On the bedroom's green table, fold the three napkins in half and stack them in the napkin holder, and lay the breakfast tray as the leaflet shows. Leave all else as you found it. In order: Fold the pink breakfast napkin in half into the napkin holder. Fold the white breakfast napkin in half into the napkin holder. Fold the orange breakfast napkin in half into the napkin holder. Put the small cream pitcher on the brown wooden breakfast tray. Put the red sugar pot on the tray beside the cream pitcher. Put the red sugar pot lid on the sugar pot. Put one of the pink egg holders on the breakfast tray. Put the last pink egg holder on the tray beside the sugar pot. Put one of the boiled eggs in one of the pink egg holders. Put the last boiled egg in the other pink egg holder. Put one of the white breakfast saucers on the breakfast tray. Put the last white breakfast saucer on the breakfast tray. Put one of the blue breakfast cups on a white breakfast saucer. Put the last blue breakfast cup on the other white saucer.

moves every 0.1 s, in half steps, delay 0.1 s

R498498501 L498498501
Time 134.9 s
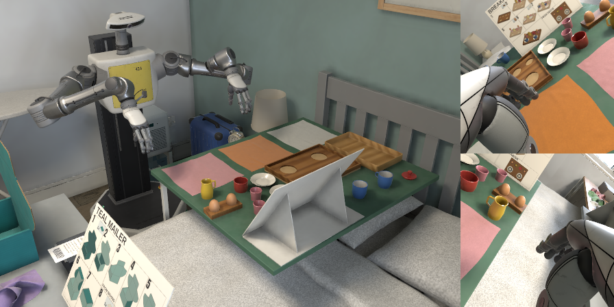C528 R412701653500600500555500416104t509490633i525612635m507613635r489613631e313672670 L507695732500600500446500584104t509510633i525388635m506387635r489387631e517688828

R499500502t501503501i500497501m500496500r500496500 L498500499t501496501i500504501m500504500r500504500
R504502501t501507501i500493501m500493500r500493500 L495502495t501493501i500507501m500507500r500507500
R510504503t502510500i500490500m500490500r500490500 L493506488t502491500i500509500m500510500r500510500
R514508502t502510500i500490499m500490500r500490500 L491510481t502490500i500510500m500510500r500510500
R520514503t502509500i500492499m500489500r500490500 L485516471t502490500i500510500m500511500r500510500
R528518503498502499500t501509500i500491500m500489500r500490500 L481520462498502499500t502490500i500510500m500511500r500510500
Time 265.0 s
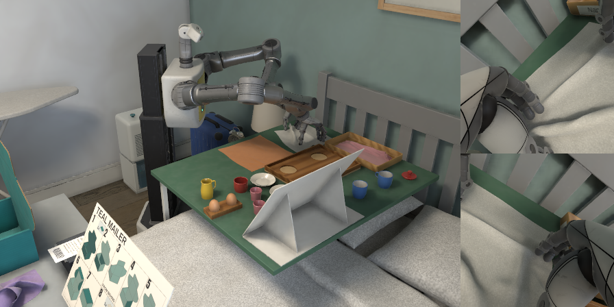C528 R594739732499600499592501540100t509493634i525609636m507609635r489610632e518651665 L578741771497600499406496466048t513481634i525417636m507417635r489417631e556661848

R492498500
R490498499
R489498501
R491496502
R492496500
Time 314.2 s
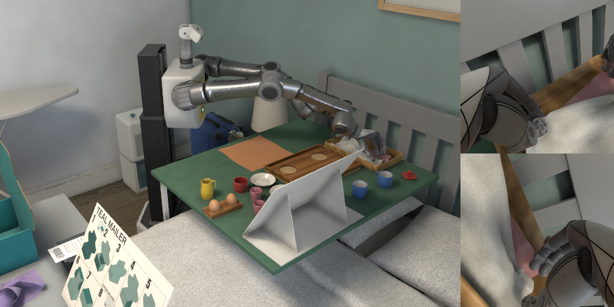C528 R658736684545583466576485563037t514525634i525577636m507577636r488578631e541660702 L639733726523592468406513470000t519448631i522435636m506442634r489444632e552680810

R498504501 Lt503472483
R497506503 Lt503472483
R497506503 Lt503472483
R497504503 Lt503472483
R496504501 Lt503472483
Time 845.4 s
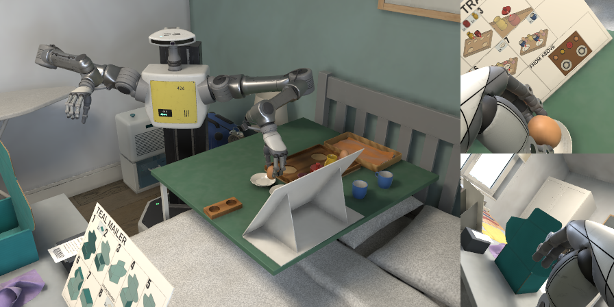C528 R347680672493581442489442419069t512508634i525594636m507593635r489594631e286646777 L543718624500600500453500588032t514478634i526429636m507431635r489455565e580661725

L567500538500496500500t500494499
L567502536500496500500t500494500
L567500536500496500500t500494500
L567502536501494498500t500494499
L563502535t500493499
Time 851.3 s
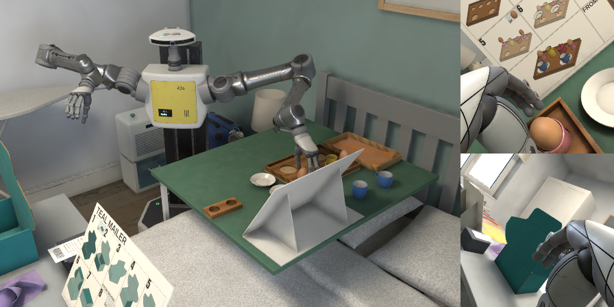C528 R347680671493581442489442419069t512508634i525594636m507593635r489594631e286646777 L572726640500600500448500586059t512487634i526411636m507412636r489457571e583653746

L491442504500506500500
L486442507500510500500
L482452506500514500500
L484466504502514501500
L489478503
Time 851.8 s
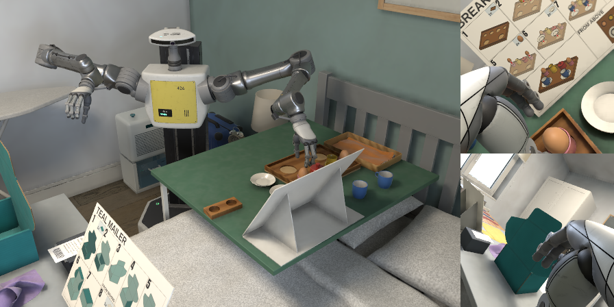C528 R347680672493581442489442419069t512508634i525594636m507593635r489594631e286646777 L569713640500600500456500590059t512487634i526411636m507412636r489457571e582650749

L495488503499504502500
L497494503
hold
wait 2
Lt500502500i500497499m500499500
Lt498514500i500483496m500490498r500500506
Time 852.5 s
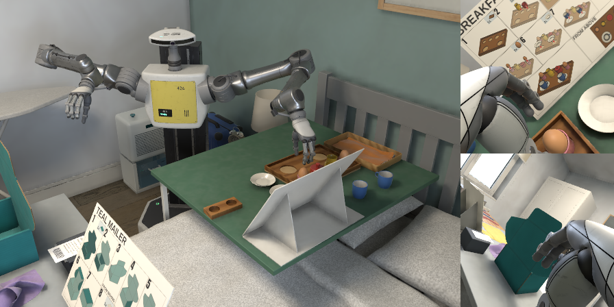C528 R347680671493581442489442419069t512508634i525594636m507593635r489594631e286646777 L568712641499600500458500591060t512487634i526411636m507412636r489457571e582650750

Lt495533495i499469491m500473494r498488531
Lt494543485i499455480m500457484r496448549
Lt496536481i499467483m500460481r497414534
Lt498520485i499479486m500477486r501420506
Lm500488491r503455489
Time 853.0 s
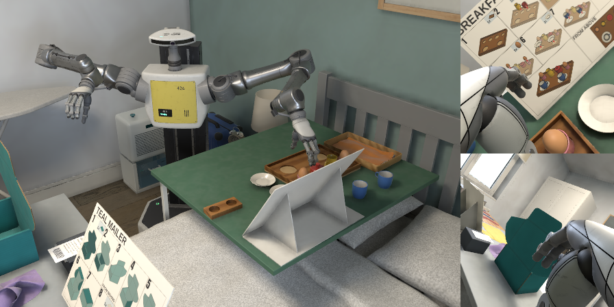C528 R347680672493581442489442419069t512508634i525594636m507593635r489594631e286646777 L568712641499600500458500591104t506535619i525363617m507365618r486389623e582650750

Lr503483492
Lr501491494
L498498501500502500500t500497502i500505505m500505505r500501503
L493498502500504500500t501493505i500509508m500509509r500508507
L484500504501508498500t501492508i500511510m500511510r500512510
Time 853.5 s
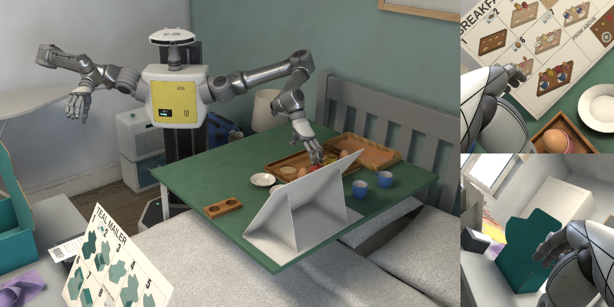C528 R347680672493581442489442419069t512508634i525594636m507593635r489594631e286646777 L568712641499600500459500591104t506537616i524360615m507360616r489361612e582650750

L474502506501514498500t501489509i500511509m500511509r500511509
L461504508500520500500t501489507i500511508m500511508r500511508
L452506510500524500500t501489505i500511508m500511508r500510508
L446508511500528500500t501492503i500506504m500505504r500505503
L444508510500530500500i500505503m500505503r500504502
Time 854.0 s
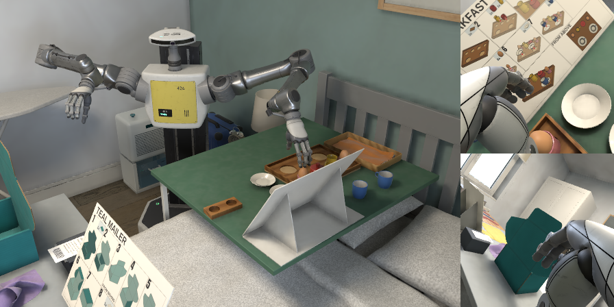C528 R347680672493581442489442419069t512508634i525594636m507593635r489594631e286646777 L559714642501600500475500597104t507521627i524378629m507378630r489378627e582650750

L444508510499530502500t500498500
L444510510499530502500t499507497i500503502r500501501
L446516511500528500500t499501500i500505502m500503501
L447520511500526500500t500498500i500501500m500501500
L447526511499524502500t500491502i500502500m500501500
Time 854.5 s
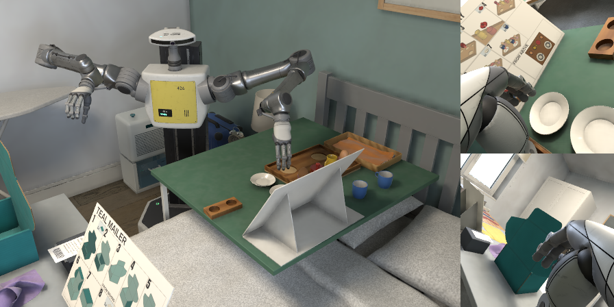C528 R347680672493581442489442419069t512508634i525594636m507593635r489594631e286646777 L544718644501600500502500600104t508520628i524384632m507382632r489381628e582651749

L452530510501524502500t500497501i501497499m500499500
L454532511502522501500
L456534509500520500500
L467536508499516502500
L482536504499508502500
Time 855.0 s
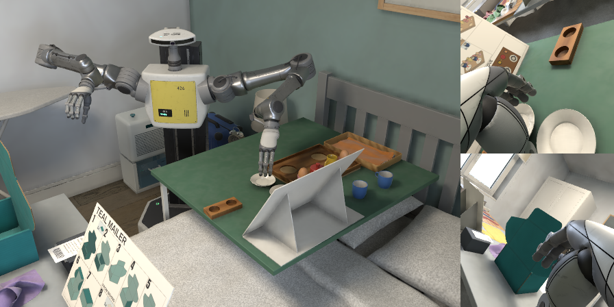C528 R347680671493581442489442419069t512508634i525594636m507593635r489594631e286646777 L531726646501600501523499597104t508516630i525381631m507382632r489381628e583654744

L495530503
L501520502
L501508502
hold
hold
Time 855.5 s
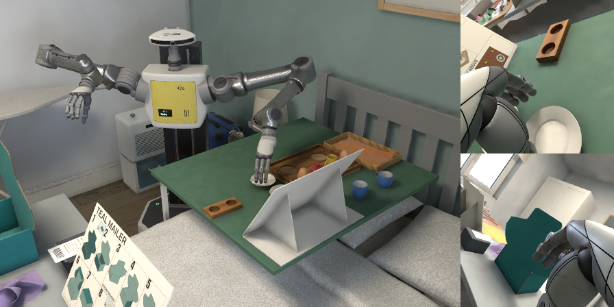C528 R347680672493581442489442419069t512508634i525594636m507593635r489594631e286646777 L530732647500600500524499597104t508516630i525381631m507382632r489381628e583656742

L499500502
L499502502
L499506502
L498510501
L498516501
L499518502
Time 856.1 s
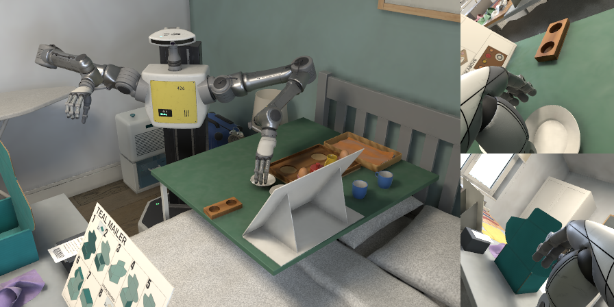C528 R347680672493581442489442419069t512508634i525594636m507593635r489594631e286646777 L530734647500600500524500597104t508516630i525381631m507382632r489381628e583657741

L499520502
L499518502
L499516502
L499512502
L500508500
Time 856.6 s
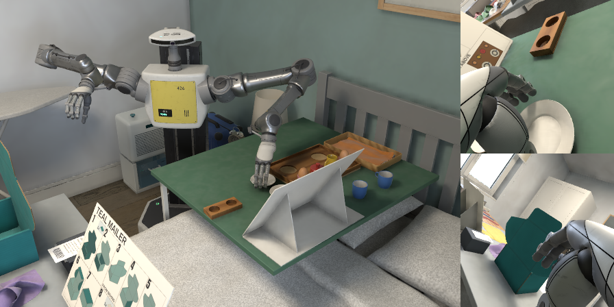C528 R347680672493581442489442419069t512508634i525594636m507593635r489594631e286646777 L530740647500600501524499597104t508516630i525381631m507382632r489381628e583659740

hold
L499500502
Lt500499501i500502501m500502501r500502501
Lt500495503i500506503m500505503r500505503
Lm500505503
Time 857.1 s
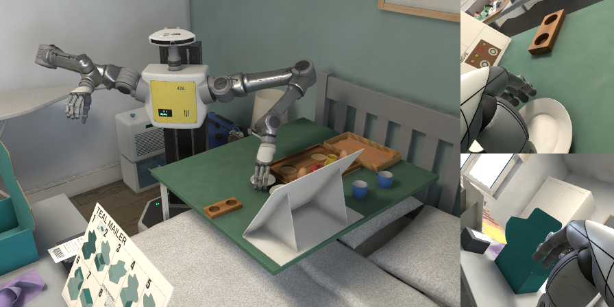C528 R347680672493581442489442419069t512508634i525594636m507593635r489594631e286646777 L530741646500600500524500597104t508515631i525383633m507384634r489383629e584659740

Lt501495503i500505503m500505502r500505502
Lt501494502i500504502m500506501r500505501
Li500504501m500505500r500505501
Li500504501m500504500r500505500
Lt500502500i500504500m500504500r500505500
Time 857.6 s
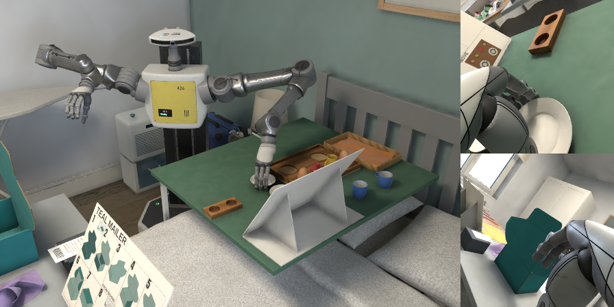C528 R347680672493581442489442419069t512508634i525594636m507593635r489594631e286646777 L530741647500600500524500597101t509509633i525391636m507392635r489391631e584659740

Lt500503499i500504500m500505500r500504500
Li500499500r500505500
Lm500505500r500505500
Lt500495501i500502500m500501500
Lt500491503i499506501
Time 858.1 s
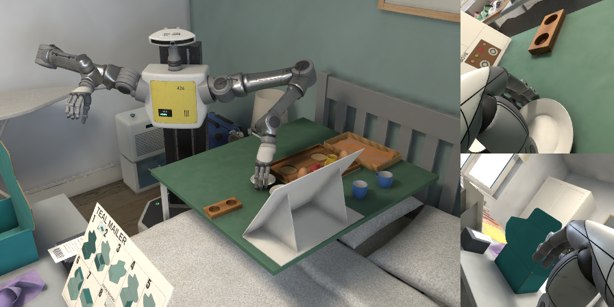C528 R347680672493581442489442419069t512508634i525594636m507593635r489594631e286646777 L530741646500600500524499597100t509511632i525392636m507397635r489398631e584659740

Lt500487503i499507501m500501500
Lt500489503m500503500r500502500
Lt500489502i500506500m500505500
Lt500489502
Lt500489502m500503500r500503500
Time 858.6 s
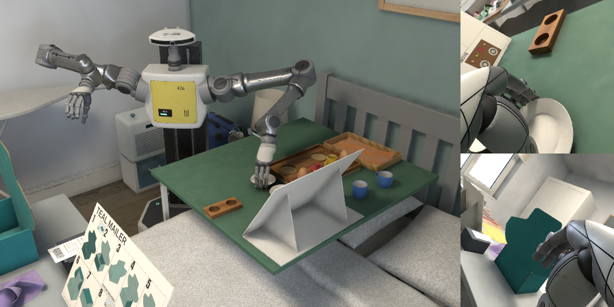C528 R347680672493581442489442419069t512508634i525594636m507593635r489594631e286646777 L530741647500600501524499597096t509509633i525396636m507397635r489398631e584659740

Lt499489503
Lt499489503
Lt499489503r500503501
Lt499488503
L499494502t499489503
L499488502t499489502r500501500
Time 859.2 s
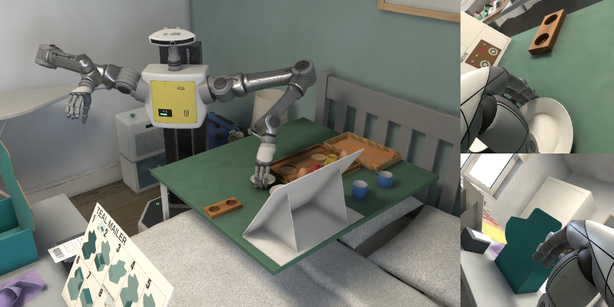C528 R347680672493581442489442419069t512508634i525594636m507593635r489594631e286646777 L530740647500600501524499597095t509509633i525397636m507398635r489399632e583659740

L499476502t499490502
L501462502t498491502m500502500r500501500
L510454511t500491501i500505500m500502500
L521452522t499494500i500503500m500502500r500501500
L535464532t499496500m500502500
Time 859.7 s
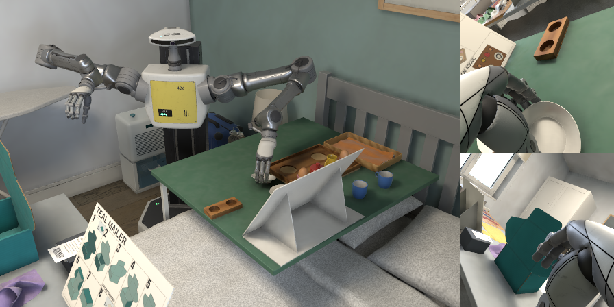C528 R347680671493581442489442419069t512508634i525594636m507593635r489594631e286646777 L531732648500600500524500597080t511497636i525402636m507400635r489400632e583654746

L535480532t499497499i500503500m500503500
L518494517t499498499r500501500
L505498505500500500500t499498499i500503500m500503500
Lt499497500i500504500m500504500
Lt499496500i500505500m500504500r500501500
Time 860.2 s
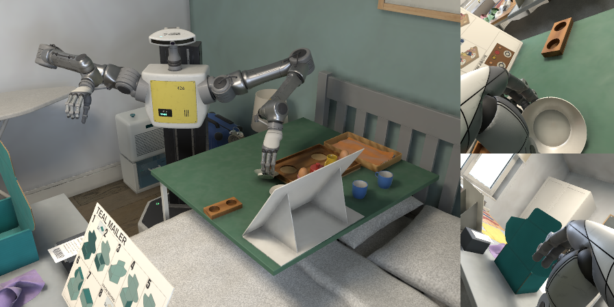C528 R347680671493581442489442419069t512508634i525594636m507593635r489594631e286646777 L537729652500600500524500597072t511493635i525405636m506404635r489401632e582649752

Lt499496500m500504500
Lt499496499i500504500m500503500
Lt499496499i500504500m500503500r500501500
Lt499496499i499505499m500504499
Lt500494499i499507499m500507499
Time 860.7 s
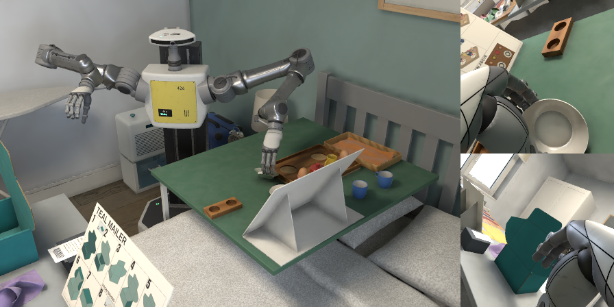C528 R347680672493581442489442419069t512508634i525594636m507593635r489594631e286646777 L537729652500600500524500597061t512487635i525410636m506409635r489403632e582649752

Lt500494499i500507499m500507499r500501500
Lt500493499i500507500m500507500
Lt500494499i500507500m500506500
Lt500494499i500507500m500506500r500501500
Lt500495500i500506500m500506500
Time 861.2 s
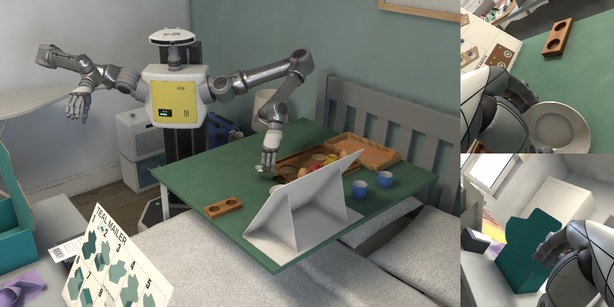C528 R347680672493581442489442419069t512508634i525594636m507593635r489594631e286646777 L537728652500600500524500597043t514478633i525420635m506418635r489404632e582649752

Lt500496500i500506500m500506500r500501500
Lt499496500i499506500m500506500r500501500
Lt500496499i499506499m500506499
Lt499497499i499506499m500506499r500501500
Lt500496499i500506499m500506499
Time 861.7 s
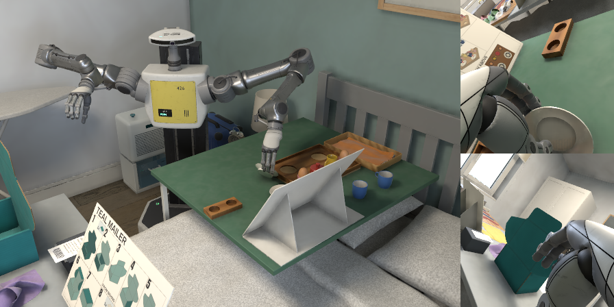C528 R347680672493581442489442419069t512508634i525594636m507593635r489594631e286646777 L537728652500600500525500597030t515471633i524426635m507424635r489405632e582649752

Lt499497500r500501500
Lt499498500r500501500
Lt499499500
Lt499500500r500501500
Lt499503501i500501500m500502500
Lt499503501
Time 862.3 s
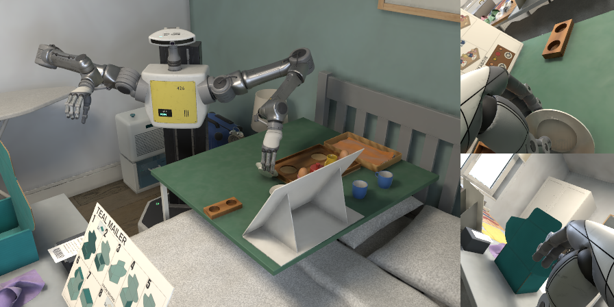C528 R347680672493581442489442419069t512508634i525594636m507593635r489594631e286646777 L536728652500600500525500597026t515469633i525428635m507426635r489406632e582649752

Lt499502500r500501500
Lt499501500
Lt499500500
Lt499500500r500501500
Lt499500500
Lt499500500
Lt499500500r500501500
Lt499500500
Lt499500500
Lt499500500r500501500
Lt499500500
Lt499500500
Lt499500500r500501500
Lt499500500
Lt499500500
Lt499500500r500501500
Lt499500500
Lt499499500
Lt499499500r500501500
Lt499500500
Lt499500500
Lt499500500r500501500
Lt499500500
Lt499500500
Lt499500500r500501500
Lt499500500
Lt499500500
Lt499500500r500501500
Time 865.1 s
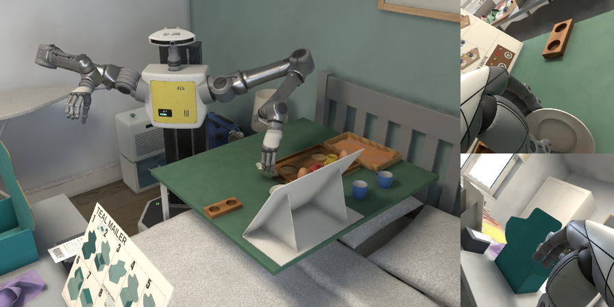C528 R347680672493581442489442419069t512508634i525594636m507593635r489594631e286646777 L537728652500600500525500597029t515472634i525427635m507426636r489414632e582649752

hold
Lr500501500
Lr500501500
hold
Lr500501500
hold
Lr500501500
hold
Lr500501500
Lr500502500
hold
hold
Lr500502499
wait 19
L501506504t499503500i500499500m500500499
L499508504t499507500i500493500m500494499r500498501
L497510503t498509500i500490500m500492499
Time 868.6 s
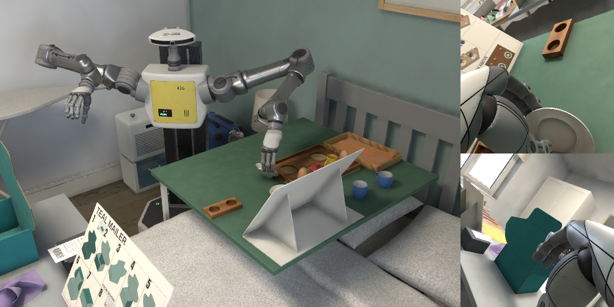C528 R347680672493581442489442419069t512508634i525594636m507593635r489594631e286646777 L536729652500600500525500597036t514475634i525424635m507422635r489418631e582650751

L496510501t499507500i500492500m499493500
L494508498i500494500
L494508498i500498500
L492508498i500500501
L492508498i500501500m500501500
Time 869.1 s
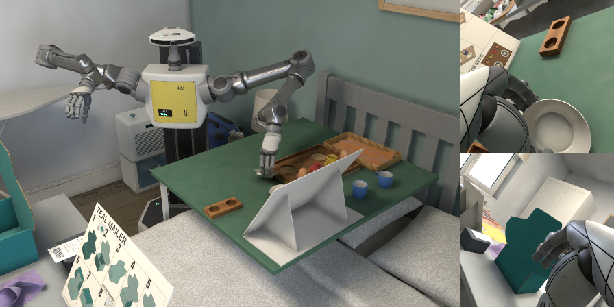C528 R347680672493581442489442419069t512508634i525594636m507593635r489594631e286646777 L535732652500600500524500597050t513482634i525415635m506415635r489416632e583651749

L495506497i500502500
L495506497
L492506498
L492508498
L494508498
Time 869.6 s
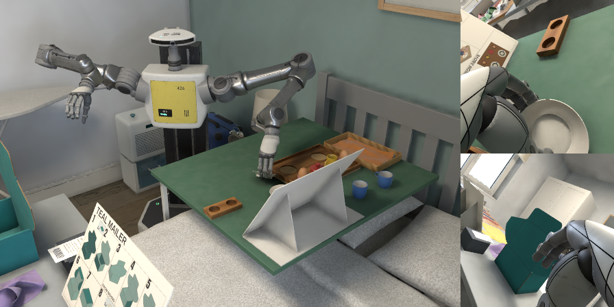C528 R347680672493581442489442419069t512508634i525594636m507593635r489594631e286646777 L533734650500600500524500597049t513482634i525416635m506416635r489416632e583653746

L495508497
L495506497i499501500
L493506496
L492506498
L494508498
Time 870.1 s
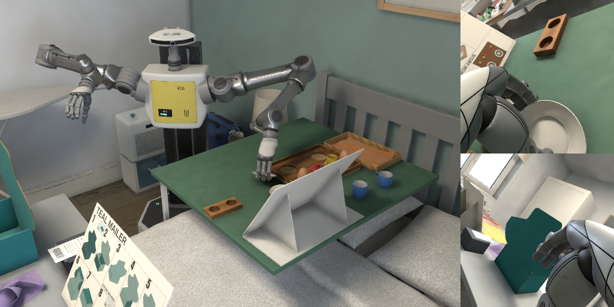C528 R347680672493581442489442419069t512508634i525594636m507593635r489594631e286646777 L532736649500600500524500597049t513482634i524417635m506416635r489416632e583655744

L494508498
L495506497i501500500
L493506496
L493506496
L493506496
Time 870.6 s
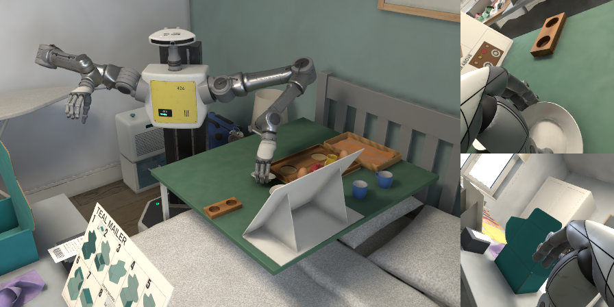C528 R347680672493581442489442419069t512508634i525594636m507593635r489594631e286646777 L530738648500600500524500597049t513482634i525416635m506416635r489416632e583658741

L493504494
L493502494
L491502494
L491500494
L493498494
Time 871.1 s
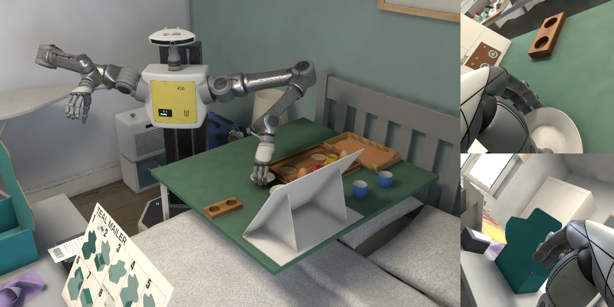C528 R347680672493581442489442419069t512508634i525594636m507593635r489594631e286646777 L528740645500600500524500597049t513482634i525417635m506416635r489416632e583660738

L493498494
L492498492
L492498492
L494496492
L494496492
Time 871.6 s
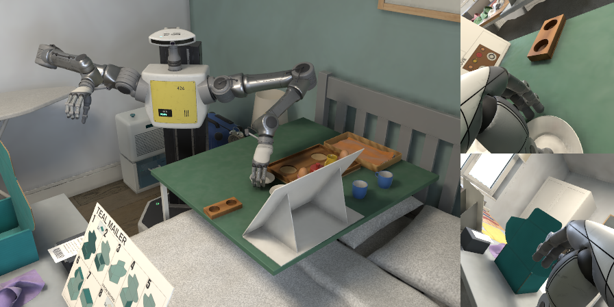C528 R347680671493581442489442419069t512508634i525594636m507593635r489594631e286646777 L526740643500600500524500597049t513482634i525417635m506416635r489416632e583662736

L493496494
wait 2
L499498502
hold
L499496502
L499486502
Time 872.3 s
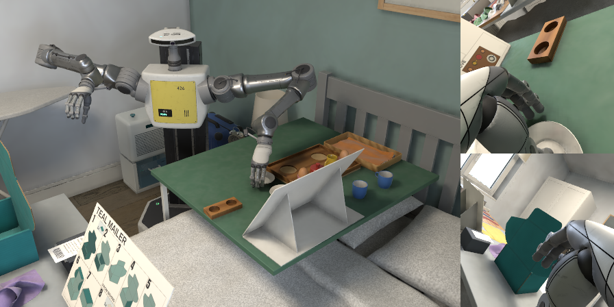C528 R347680672493581442489442419069t512508634i525594636m507593635r489594631e286646777 L525739642500600500524500597049t513482634i525417635m506416635r489416632e583662735

L501478502t499503500i500497500m500497500r500497500
L500476506500498500500t499507500i500493500m500494500r500493500
L502480509500496500500t498509500i500491500m500491500r500490500
L504484509498494499500t498511500i500490500m500490500r500490500
L505488512498492499500t498511500i500489500m500489500r500490499
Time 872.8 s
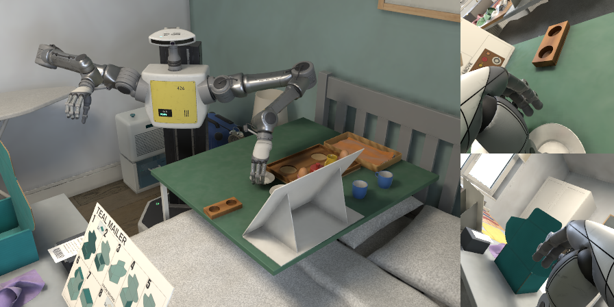C528 R347680672493581442489442419069t512508634i525594636m507593635r489594631e286646777 L526734643500600500522500598068t512491634i525407635m506407636r489406632e583660737

L507492514499492502500t498511500i500489500m500489500r500490499
L506496516499492502500t498510500i500489500m500489500r500489500
L506498516498490499500t498510499i499491500m500489499r500491500
L506498516498490499500t499510498i499490498m500490498r500489499
L507500514498492499500t499509497i500491497m500491498r500490497
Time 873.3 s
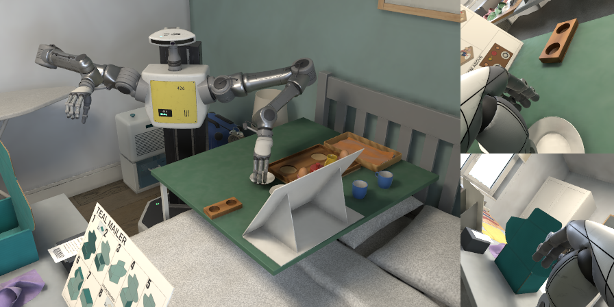C528 R347680672493581442489442419069t512508634i525594636m507593635r489594631e286646777 L528733647500600498513502599103t509508633i525389635m506389635r489389631e583657741

L507502514500492500500m500494498
L507502514500492500500r500497499
L505504514500492500500
L503504511
L502506507498496499500
